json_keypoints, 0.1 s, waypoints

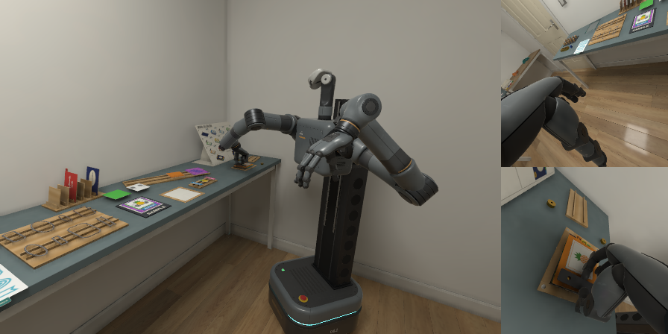R 311 -488 824, -2 8 -100, -88 -48 -2, 6, tips 17 30 108, 25 59 109, 6 45 65, -13 42 58. L 386 468 1045, 0 0 -100, -100 0 0, 96, tips 17 13 122, 29 -106 123, 6 -107 125, -18 -107 121. Base. Camera 789 1027 1257, -33 -91 -27, -94 33 3
{"right": {"points": [313.3, -497.5, 943.5, 322.7, -481.9, 824.2, 299.9, -494.3, 823.6], "thumb": [17.1, 29.5, 107.7], "index": [25.0, 59.0, 108.7], "middle": [5.6, 44.9, 64.7], "ring": [-13.5, 42.4, 58.4]}, "left": {"points": [386.0, 468.1, 1165.2, 328.0, 468.1, 1045.2, 444.0, 468.1, 1045.2], "thumb": [16.9, 12.7, 121.9], "index": [29.1, -106.0, 123.5], "middle": [5.6, -106.9, 124.6], "ring": [-18.0, -107.0, 121.0]}, "base": [0.0, 0.0, 0.000]}

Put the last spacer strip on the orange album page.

{"right": {"points": [314.0, -498.2, 939.5, 320.1, -483.2, 820.2, 302.5, -492.7, 819.8], "thumb": [18.1, 33.0, 106.3], "index": [25.1, 55.5, 107.5], "middle": [5.6, 44.9, 64.6], "ring": [-13.3, 41.6, 59.0]}, "left": {"points": [386.4, 467.8, 1165.2, 328.5, 467.8, 1045.2, 444.5, 467.8, 1045.2]}, "base": [-0.2, 0.0, 0.000]}
